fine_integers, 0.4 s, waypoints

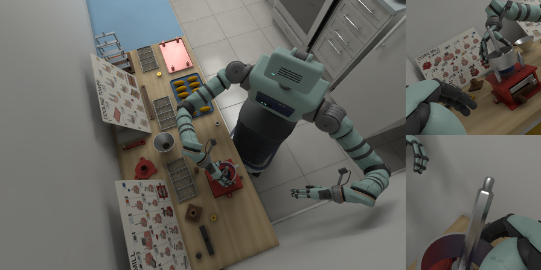R 546 -24 156, -37 39 -84, 59 80 12, 81, tips 13 -17 100, 17 89 104, 3 86 106. L 438 271 182, -5 -42 -91, -75 62 -24, 63, tips 12 -2 105, 18 -77 106, 3 -77 105. Base. Camera 743 21 1047, -31 -24 -92, -55 83 -3
54619,-2419,15623,-7802,-25026,-3811,8060,1309,-1677,10038,1747,8855,10440,324,8569,10643,43783,27075,18197,11659,-26228,5394,6298,1249,-158,10462,1758,-7685,10553,324,-7746,10537,0,0,0

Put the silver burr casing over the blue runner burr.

54629,-2420,14887,-7807,-25035,-3796,7614,1170,-623,10309,1600,7360,10809,415,7391,10671,43793,27031,18200,11660,-26231,5389,6406,1252,-88,10466,1752,-7753,10548,327,-7729,10536,18,18,1
